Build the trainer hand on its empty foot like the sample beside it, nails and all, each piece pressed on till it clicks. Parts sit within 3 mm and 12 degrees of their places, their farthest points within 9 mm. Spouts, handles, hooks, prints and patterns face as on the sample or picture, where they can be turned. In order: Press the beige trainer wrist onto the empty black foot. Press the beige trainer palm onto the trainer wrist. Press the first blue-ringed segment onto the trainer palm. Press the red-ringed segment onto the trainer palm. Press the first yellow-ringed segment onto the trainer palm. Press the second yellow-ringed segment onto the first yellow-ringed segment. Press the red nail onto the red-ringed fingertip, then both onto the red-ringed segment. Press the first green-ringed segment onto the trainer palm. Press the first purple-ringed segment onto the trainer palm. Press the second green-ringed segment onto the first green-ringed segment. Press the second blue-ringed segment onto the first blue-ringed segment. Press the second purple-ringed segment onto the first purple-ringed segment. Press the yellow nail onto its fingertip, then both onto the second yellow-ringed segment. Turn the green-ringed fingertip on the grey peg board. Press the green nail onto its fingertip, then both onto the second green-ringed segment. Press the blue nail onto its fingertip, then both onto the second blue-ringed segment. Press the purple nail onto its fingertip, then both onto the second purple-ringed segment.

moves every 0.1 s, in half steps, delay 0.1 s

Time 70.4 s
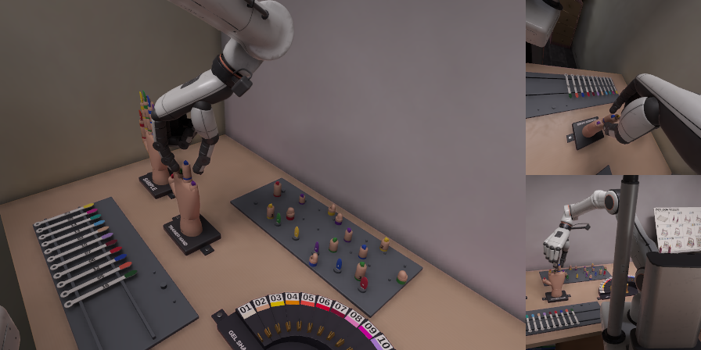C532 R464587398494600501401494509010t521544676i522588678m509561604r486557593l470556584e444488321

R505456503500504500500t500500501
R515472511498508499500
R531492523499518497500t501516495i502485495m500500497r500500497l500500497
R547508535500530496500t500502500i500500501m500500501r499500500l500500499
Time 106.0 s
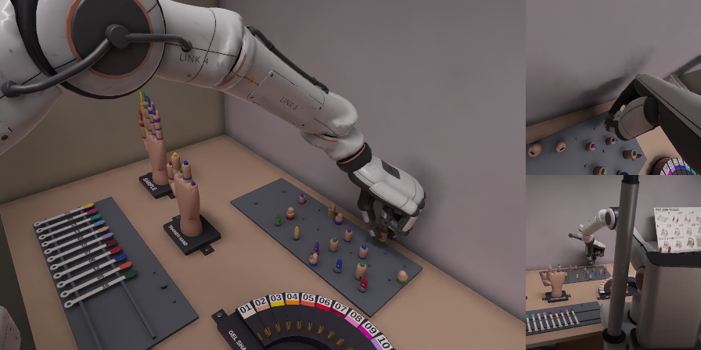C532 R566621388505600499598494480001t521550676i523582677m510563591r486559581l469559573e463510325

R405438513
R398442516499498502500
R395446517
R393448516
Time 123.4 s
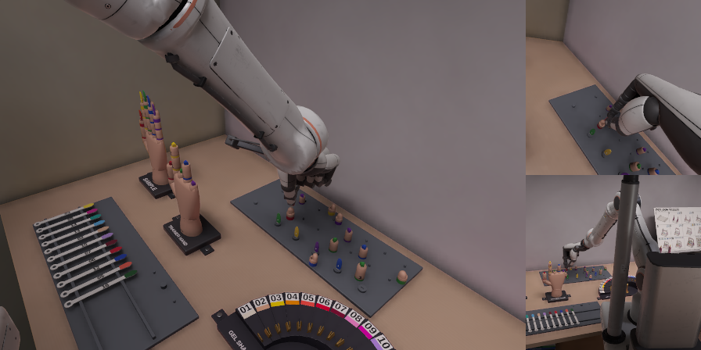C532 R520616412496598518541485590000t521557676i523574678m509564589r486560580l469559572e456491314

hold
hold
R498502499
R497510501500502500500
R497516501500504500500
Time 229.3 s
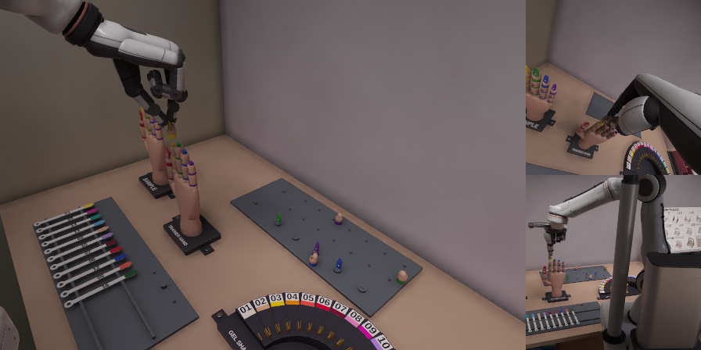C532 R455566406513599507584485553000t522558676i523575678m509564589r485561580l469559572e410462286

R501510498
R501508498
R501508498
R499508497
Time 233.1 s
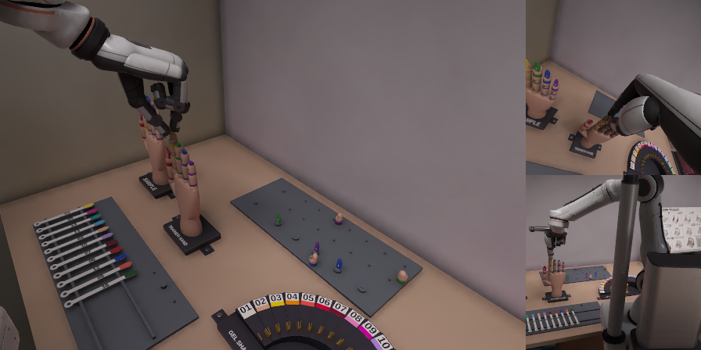C532 R456571406511599508583486553000t521557676i523578678m509564589r485561580l469559572e410463288

Rt500494500i499506500m500499506r500497504l501498505
Ri499504501r501496505l500498504
Rt501496501m499498511r500498509l501497508
Rm499500506r500500506l500499505
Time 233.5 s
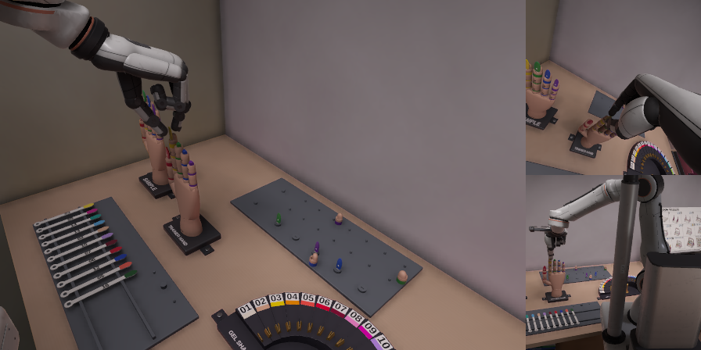C532 R456571406511599508583486553000t520552676i522583678m509563594r486558583l469557575e410463288

Rm499502505r500500504
Rm500500503r500500503l501500502
Rm500500503r500500503l501500502
Rr500500503l501500502
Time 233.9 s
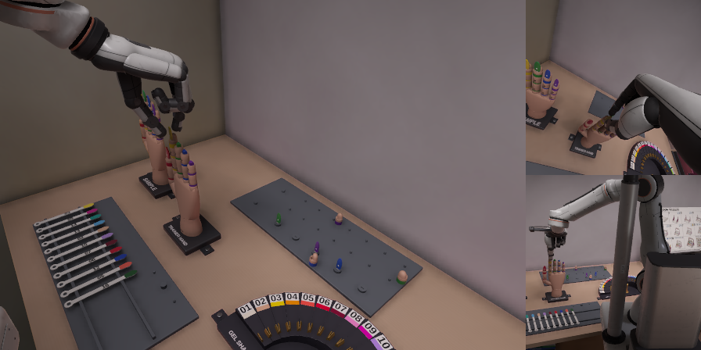C532 R455571406511599508583486553002t521550676i522583679m509563601r486558590l469556581e410463288

Rm500500503r500500503l500500503
R501490498t500498500i500502499r500499502
R501472498m500499502
R507462494i500502500
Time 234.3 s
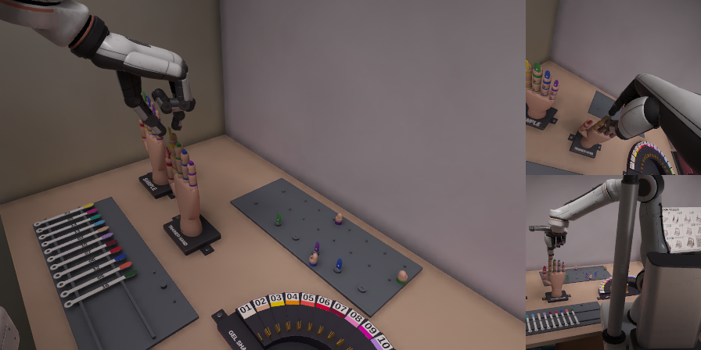C532 R456569406511599508584486553002t521549676i522583678m509563605r486557594l469556584e410463288

R518464491499500502500l501500500
R538474485
R559488479497498501500
R580500471496496503500
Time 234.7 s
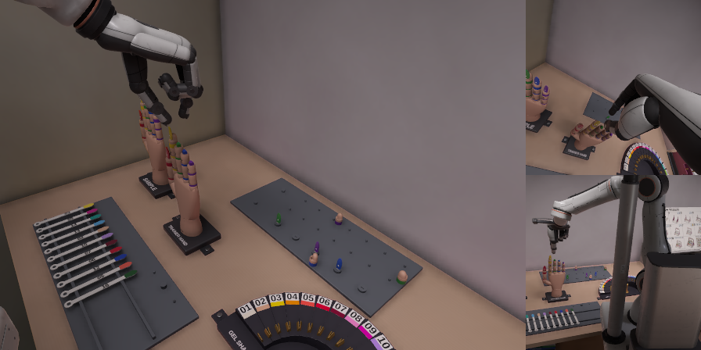C532 R462563403510599507584487554004t521548676i522584678m509562606r486557594l470556584e410462284

R596510465497496505500
R606518461497494505500
R606524461497492507500
R604526462495492506500
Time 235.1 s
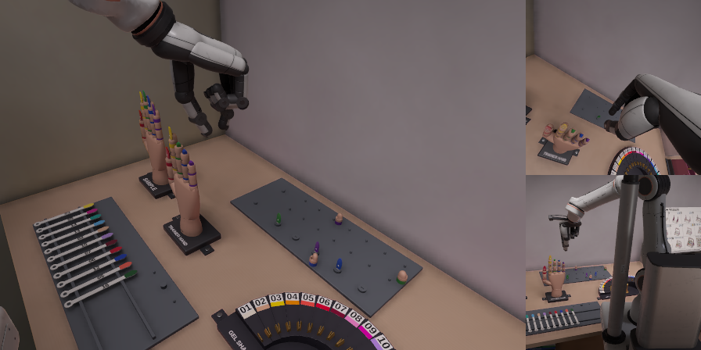C532 R482566396505600504581493558004t521548676i522584678m509562606r486557594l470556584e414462284

R601528463495490506500
R598530464494488508500
R598532464493488506500
R600536465494486504500
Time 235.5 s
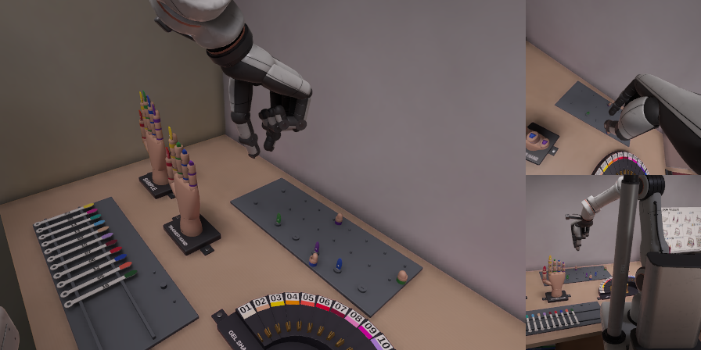C532 R504573389498600499576502565004t521548676i522584678m509562606r486557594l470556584e423465289

R599538463496484503500
R600540461499484502500
R597542462501484498500
R595546463504486495500
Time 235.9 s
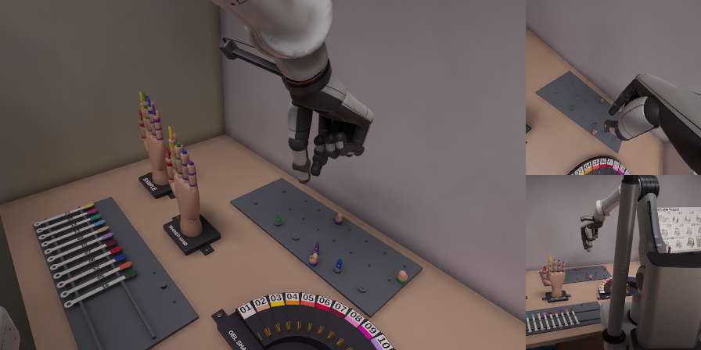C532 R526582381495600496568506573004t521548676i522584678m509562606r486557594l470556584e437470295

R593548462505486494500
R591550461505488494500
R590552463507490494500
R589558465507492494500
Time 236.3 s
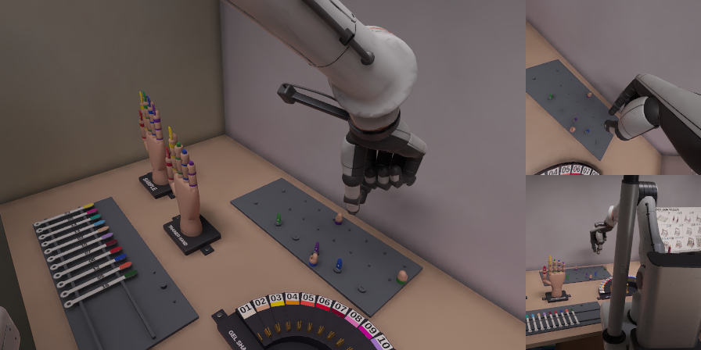C532 R547593374498600499560502580004t521548676i522584678m509562606r486557594l470556584e452478297

R586562467507494494500
R576566469505494494500
R565568475504496495500
R546564482
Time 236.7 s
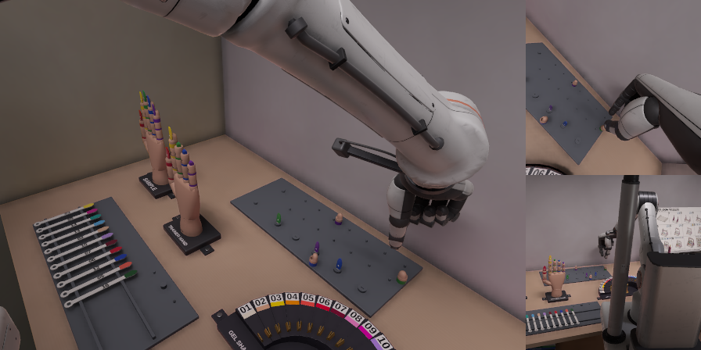C532 R566607367500600502556498583004t521548676i522584678m509562606r486557594l470556584e468491297

R527556490502498496500
R511536496
R500516500
hold
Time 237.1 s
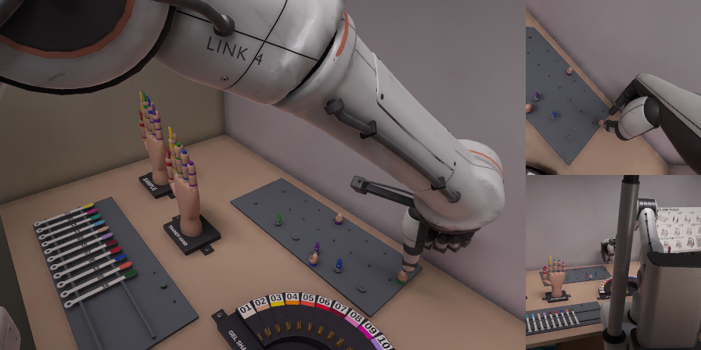C532 R572617365501600503554496584004t521548676i522584678m509562606r486557594l470556584e475500298

hold
hold
hold
hold
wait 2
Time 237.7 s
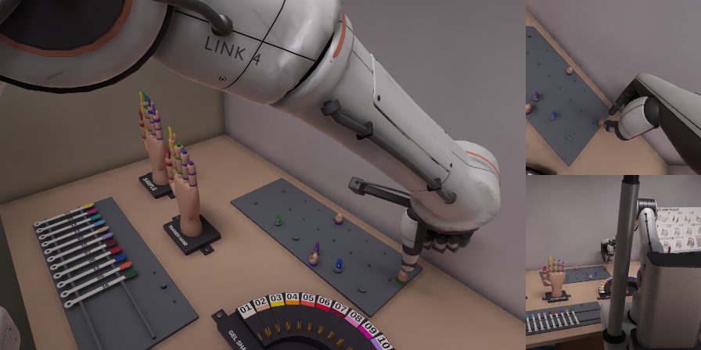C532 R571617366502600503555496584004t521548676i522584678m509562606r486557594l470556584e475500298

hold
R498498499
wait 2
R498504499
R498512499t500497500i499503500
R498518499t500496500i499505500
R498522499t500496500i499504500
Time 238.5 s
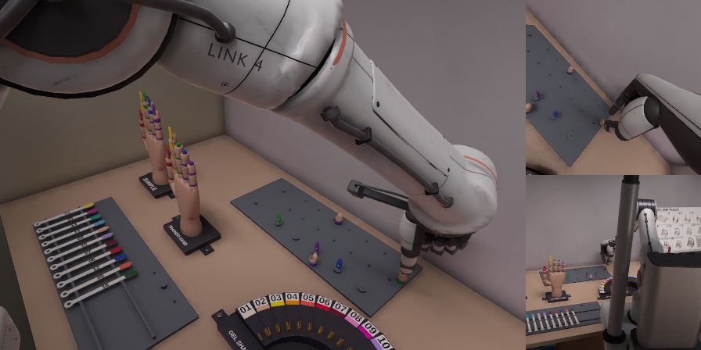C532 R571620366502600503555496584005t521547676i522585678m509562606r486557594l470556584e476501298

R498524499
R498526499
R499522497
R499518497
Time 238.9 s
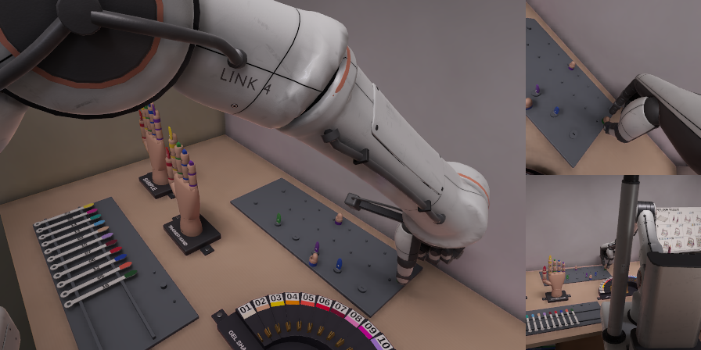C532 R571625366502600503555496584010t521544676i522588678m509562606r486557594l470556584e477504299

R499516497
R498512499t500503500i500497500
R498506499t500506500i500495500
Ri501495500
